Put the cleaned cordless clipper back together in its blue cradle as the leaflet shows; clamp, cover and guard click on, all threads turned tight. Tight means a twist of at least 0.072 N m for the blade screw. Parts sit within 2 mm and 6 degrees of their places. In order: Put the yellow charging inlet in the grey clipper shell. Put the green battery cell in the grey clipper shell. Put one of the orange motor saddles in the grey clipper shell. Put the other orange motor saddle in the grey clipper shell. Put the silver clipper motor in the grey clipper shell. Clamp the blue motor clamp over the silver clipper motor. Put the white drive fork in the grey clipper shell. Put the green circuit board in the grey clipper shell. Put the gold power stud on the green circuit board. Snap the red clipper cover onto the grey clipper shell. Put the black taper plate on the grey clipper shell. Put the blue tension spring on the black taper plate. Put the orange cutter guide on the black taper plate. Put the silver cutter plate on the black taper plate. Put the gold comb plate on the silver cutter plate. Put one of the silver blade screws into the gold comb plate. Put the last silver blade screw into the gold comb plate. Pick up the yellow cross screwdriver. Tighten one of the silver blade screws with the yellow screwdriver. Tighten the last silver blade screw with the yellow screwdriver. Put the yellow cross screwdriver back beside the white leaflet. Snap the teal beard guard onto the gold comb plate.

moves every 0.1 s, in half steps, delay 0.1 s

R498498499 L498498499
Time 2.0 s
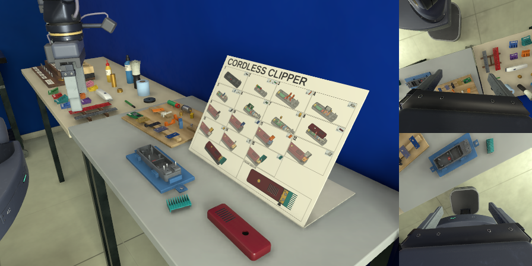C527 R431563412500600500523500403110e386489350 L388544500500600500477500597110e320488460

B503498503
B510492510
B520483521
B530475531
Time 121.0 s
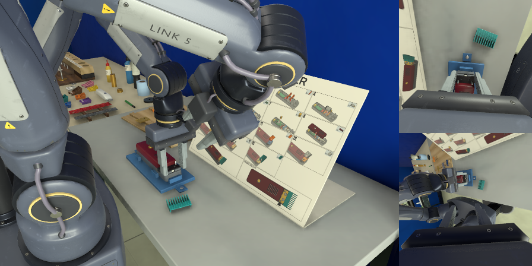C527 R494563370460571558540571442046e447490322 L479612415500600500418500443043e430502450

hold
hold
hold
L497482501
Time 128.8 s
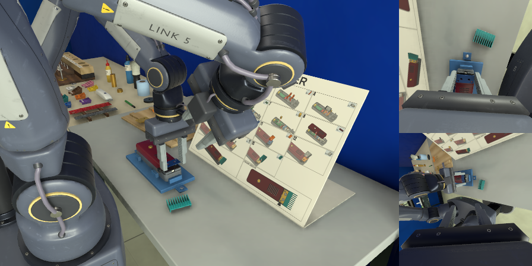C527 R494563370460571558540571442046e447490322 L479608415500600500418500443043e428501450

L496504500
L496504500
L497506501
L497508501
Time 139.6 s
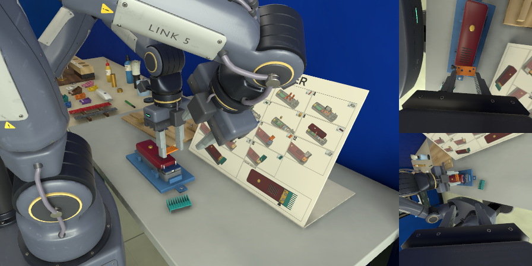C527 R494563370460571558540571442046e447491322 L478602419500600500576500565043e430512472

L500534484
L498526495
hold
hold
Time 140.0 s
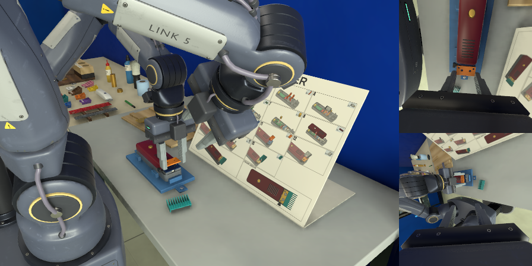C527 R494563370460571558540571442046e447491322 L479608415500600500582500557043e435515470

hold
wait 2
L496500503
hold
hold
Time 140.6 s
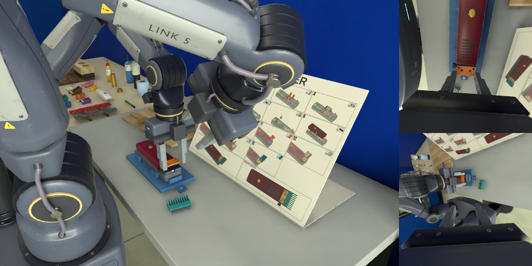C527 R494563370460571558540571442046e447491322 L479608415500600500582500557043e435515470

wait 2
L498500499500502500500
hold
L498502499
L498502499
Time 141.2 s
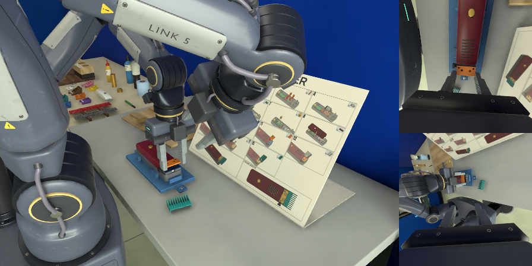C527 R494563370460571558540571442046e447491322 L479608415500600500582500557043e435515470

L498504499
L497504501
L497506501
L497508501
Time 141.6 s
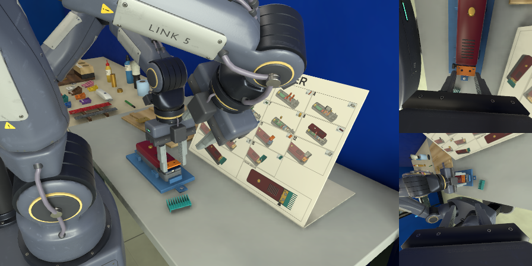C527 R494563370460571558540571442046e447491322 L479609415500600500582500557043e436516470

L497508501
L497506501
hold
hold
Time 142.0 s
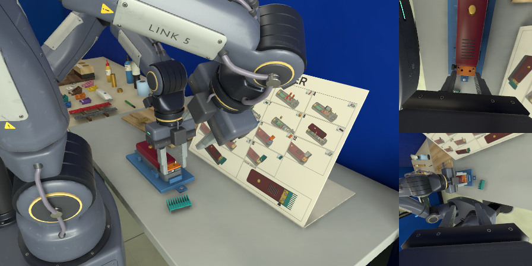C527 R494563370460571558540571442046e447491322 L479611415500600500582500557043e436516470

hold
L497500501500500500510
L497500501500500500507
hold
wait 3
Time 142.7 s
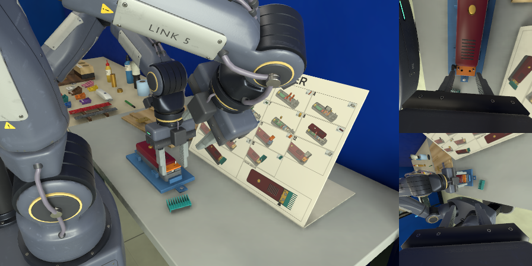C527 R494563370460571558540571442046e447491322 L479611415500600500582500557050e437516470

L497482501
L495452504
L493438526
L485452560500498500500e445480538
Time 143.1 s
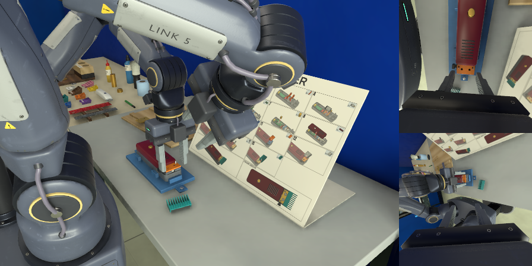C527 R494563370460571558540571442046e447491322 L479607415500600500582500557050e434514470

L477474586500496500506e435488551
L474490600500494500500
L475500603
L475502605500496500500
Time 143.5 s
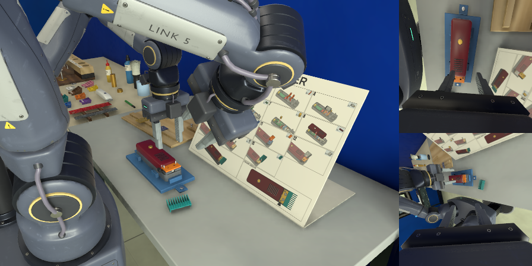C527 R494563370460571558540571442046e447491322 L475600431500600500581500559050e421511479

L475502605500494500500
L474502604500494500500
L475502603500496500500e441502527
L475502603501496498500e445504524
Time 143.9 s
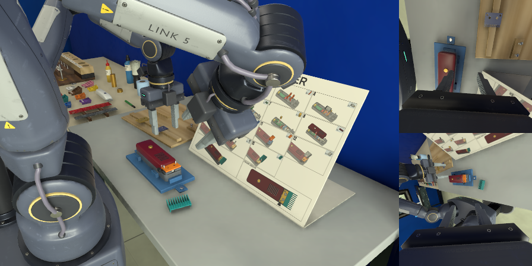C527 R494563370460571558540571442046e447491322 L471601453500600500579500561056e407510486

L476502604503496499500
L475502605502494501500
L478516589
L483544568
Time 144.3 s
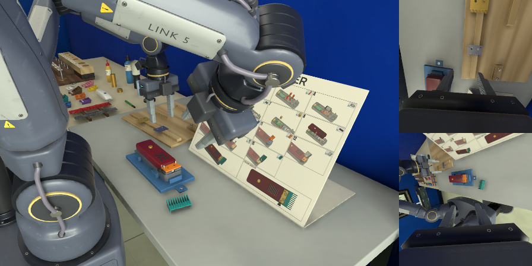C527 R494563370460571558540571442046e447490322 L466601475500600500577500564056e396510490

L488560542500498500500
L496554516
L496536503
L499516497
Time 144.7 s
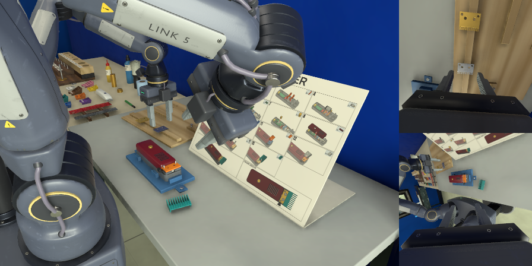C527 R494563370460571558540571442046e447490322 L464612486500600499576501565056e396515495

hold
hold
L498498499
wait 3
L499498497
hold
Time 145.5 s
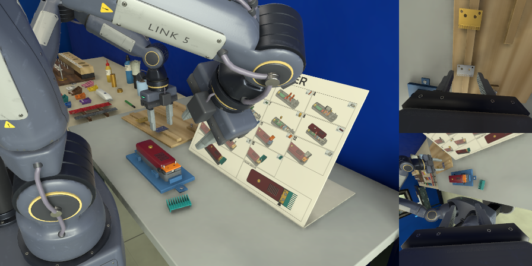C527 R494563370460571558540571442046e447490322 L464614485500600500576500565056e397516495

hold
hold
L498510499
L497522498501500498480e506514510
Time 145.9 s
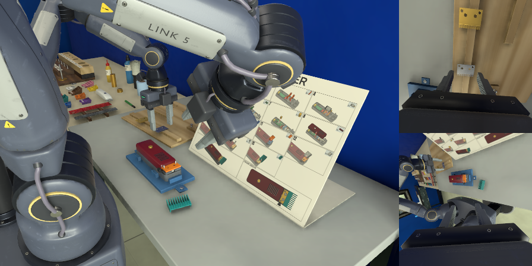C527 R494563370460571558540571442046e447490322 L464614485500600500576500565056e397516495

L497518498
L498506499500500500500
hold
hold
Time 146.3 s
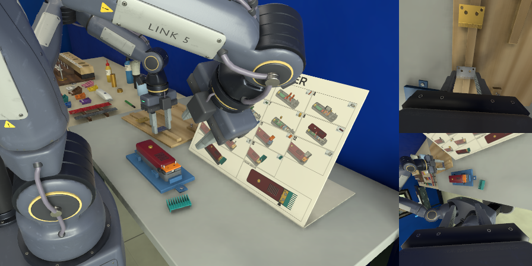C527 R494563370460571558540571442046e447490322 L464617485500600500576500565043e398518497

L498498499
hold
L498498499500500500490
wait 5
L498466499
L497434496
L500418484
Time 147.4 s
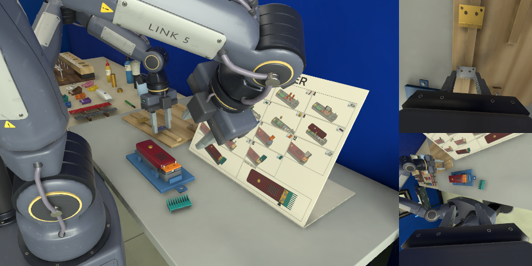C527 R494563370460571558540571442046e447490322 L464615485500600500576500565043e397517496

L505426466500502500500
L515452437
L519480408500504500500
L523498394500506500500e547502490
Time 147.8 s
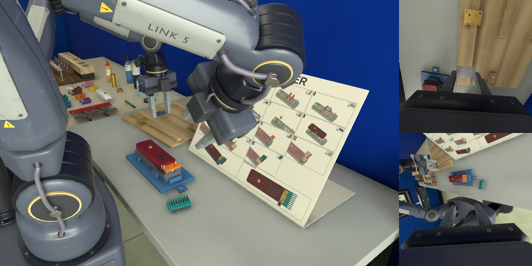C527 R494563370460571558540571442046e447490322 L465600478500600500576500564043e395510490

L522502391500506500500
L520502394500504500500
L520502394500504500500
L521502393498504499500
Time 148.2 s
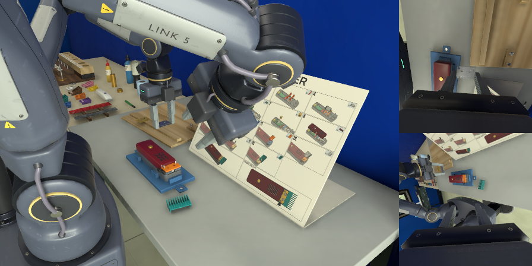C527 R494563370460571558540571442046e447490322 L470600456500600501579499562043e406510487

L523502394498506499500
L523502394e571512467
L522502395498504499500e574514461
L520508399500506500500e571514455
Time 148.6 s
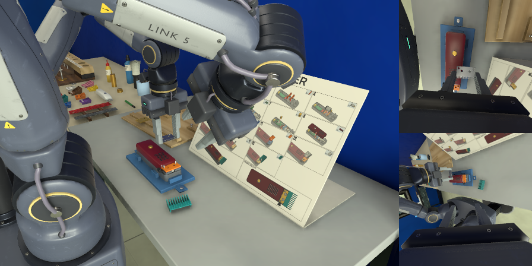C527 R494563370460571558540571442046e447490322 L475601434500600501581500559043e420511480

L518516411e565516454
L509528439
L503534474498502499500
L497524496
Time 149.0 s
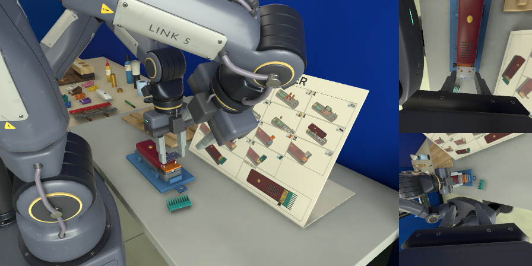C527 R494563370460571558540571442046e447490322 L479605415500600501582500557043e434514470

L497508501498500499500
hold
hold
hold
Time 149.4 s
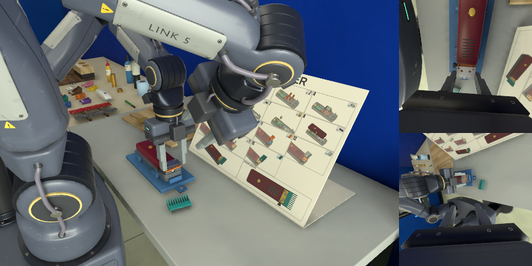C527 R494563370460571558540571442046e447490322 L479608415500600500583500557043e435515470

L496500503
hold
L497502501
L498504499
hold
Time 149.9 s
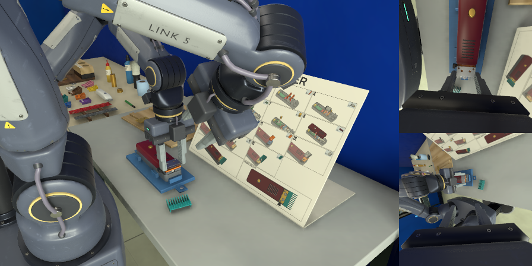C527 R494563370460571558540571442046e447490322 L479608415500600500583500557043e435515470

L497504501
L497506501
L497508501
hold
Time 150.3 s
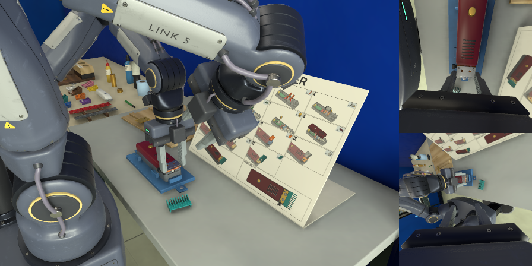C527 R494563370460571558540571442046e447490322 L479610415500600500583500556043e436516470

hold
hold
hold
hold
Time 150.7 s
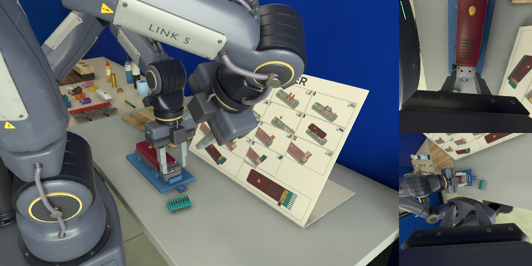C527 R494563370460571558540571442046e447490322 L479610415500600500583500556043e436516470

L497498501500500500510
L497498501500500500507
hold
L498500499
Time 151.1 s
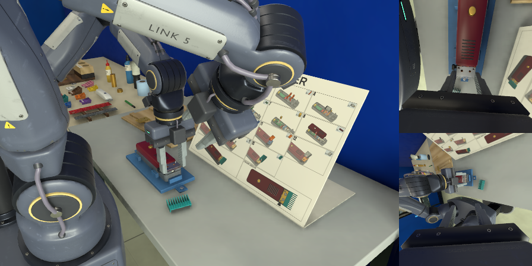C527 R494563370460571558540571442046e447490322 L479610415500600500583500556050e436516470

L498498499
L495474504
L493444512
L483442539
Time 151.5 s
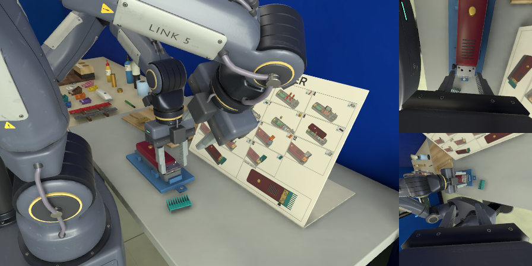C527 R494563370460571558540571442046e447490322 L479608415500600500583500556050e435515470

L471464568500498500506
L462484593500496500500e426484550
L459496601500496500500e422490550
L459502603e421492543
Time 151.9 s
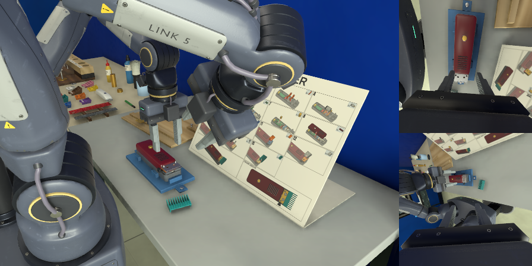C527 R494563370460571559540571442046e447490322 L474600428500600500582500558056e422510478

L460502599500496500500
R498498499 L460500599
L459500601502496501500
L459502601502496501500
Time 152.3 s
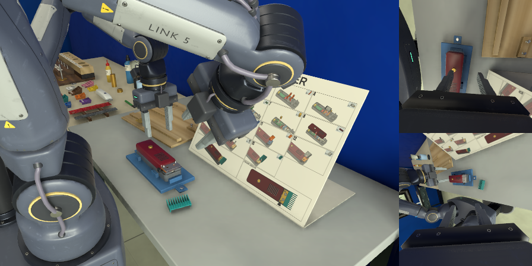C527 R494563370460571559540571442046e447490322 L466600449501600500580500560056e405508485

L460502599
L461502602500496500500e438500509
L461500602e443502507
L460500599502496501500e451500505
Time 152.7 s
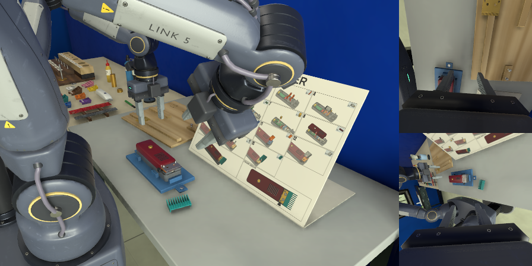C527 R494563370460571558540571442046e447490322 L458601471500600500579500562056e390507487

L459500601502496501500
L460502599
L461504598500496500500
L466522582
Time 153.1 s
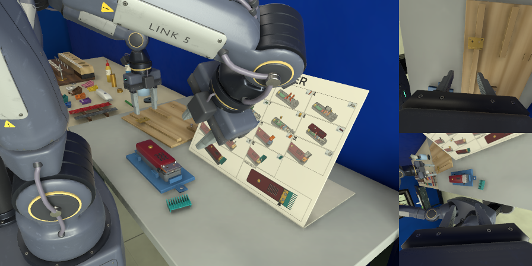C527 R494563370460571558540571442046e447490322 L451601492500600500577500563056e381507488

L475548562
L485558535
L495552513
L498530499
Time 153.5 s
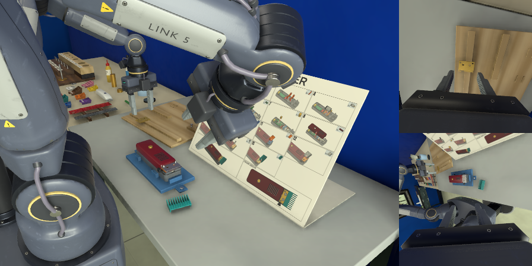C527 R494563370460571558540571442046e447490322 L446610506500600499576501564056e379512493

hold
hold
hold
L500512500
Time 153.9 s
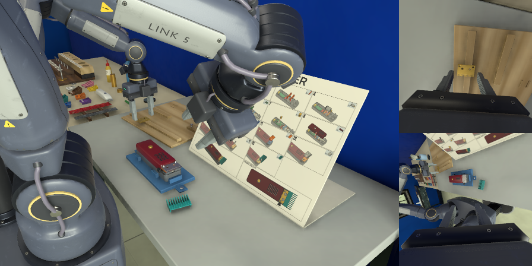C527 R494563370460571558540571442046e447490322 L445614506500600500576500564056e380513494

L501524498500498500480e504516514
L499518497e503514511
hold
hold
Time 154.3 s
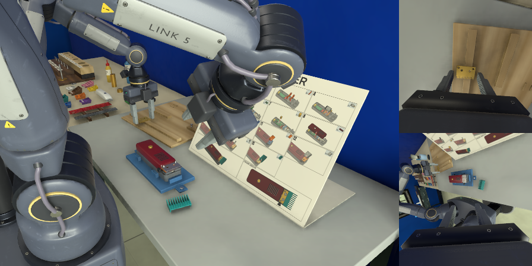C527 R494563370460571558540571442046e447490322 L446617506500600500576500565056e381515496

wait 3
L498500499
L498500499500500500490
hold
hold
L498466499
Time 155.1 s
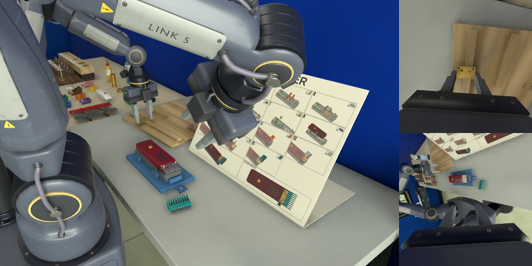C527 R494563370460571558540571442046e447490322 L446617506500600500576500565043e381515496

L500434496
L504418484
L511424465500502500500
L523452435500504500500
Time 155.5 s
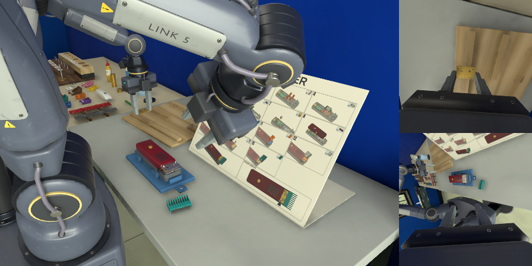C527 R494563370460571558540571442046e447490322 L446606505500600500576500565043e378510491

L532482410500504500500
L537496397e533496498
L538500395500504500500e539502504
L538502395e546504503
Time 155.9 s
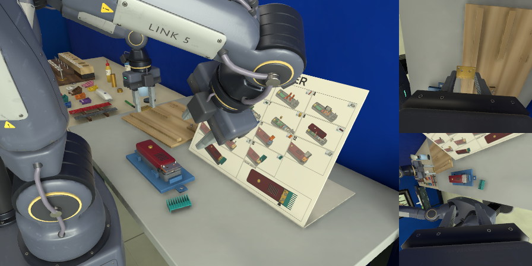C527 R494563370460571558540571442046e447490322 L452600488500600500577500563043e382506487

L537502397500504500500e553504500
L535500396e560504499
L535500396498504499500
L537502397498504499500
